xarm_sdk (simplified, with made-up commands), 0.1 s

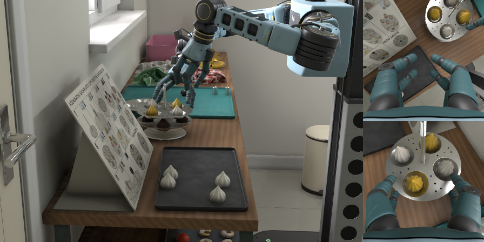R 517 71 99, 23 60 -77, 94 -35 0, 107, tips 18 -62 131, 19 62 131, -19 63 131, -19 -62 131. L 459 309 221, 28 -20 -94, -57 -82 0, 26, tips 18 21 130, 19 -21 131, -19 -21 131, -19 21 131. Base. Camera 400 1782 564, 5 -95 -30, -100 -5 1
right.set_servo_cartesian([516.8, 71.0, 99.5, 179.9, -40.0, 69.6])
right.set_gripper_position(817)
right.move_thumb(18.4, -62.0, 130.8)
right.move_index(18.6, 61.5, 131.3)
right.move_middle(-18.6, 62.7, 131.0)
right.move_ring(-18.6, -62.3, 131.1)
left.set_servo_cartesian([458.7, 308.6, 220.6, -179.9, -20.2, -34.8])
left.set_gripper_position(197)
left.move_thumb(18.1, 21.3, 130.4)
left.move_index(18.6, -20.8, 130.8)
left.move_middle(-18.6, -20.6, 130.5)
left.move_ring(-18.6, 21.4, 130.8)
base.move(0.0, 0.0, 0.0)

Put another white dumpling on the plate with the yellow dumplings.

right.set_servo_cartesian([513.0, 73.8, 99.8, 180.0, -40.0, 65.5])
right.set_gripper_position(819)
right.move_thumb(18.4, -62.1, 130.8)
right.move_index(18.6, 61.9, 131.2)
right.move_middle(-18.6, 61.6, 131.7)
right.move_ring(-18.6, -62.0, 131.2)
left.set_servo_cartesian([458.7, 308.9, 220.4, -180.0, -20.2, -34.8])
left.set_gripper_position(198)
left.move_index(18.6, -20.4, 130.7)
left.move_middle(-18.6, -20.2, 130.4)
base.move(0.0, 0.2, 0.0)
